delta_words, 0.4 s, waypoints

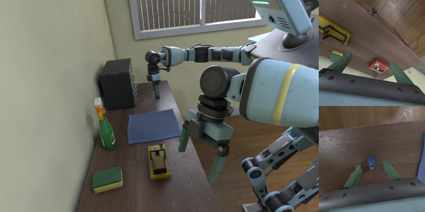R -64 476 1057, 0 100 1, 24 1 -97, 62. L 61 362 353, -29 94 -17, 49 -1 -87, 110. Camera 528, -4 48 88, 100 9 0

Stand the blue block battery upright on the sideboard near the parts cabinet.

R right 14 up 76 away 2 tipaway 0 open 48 L right 0 tipaway 0
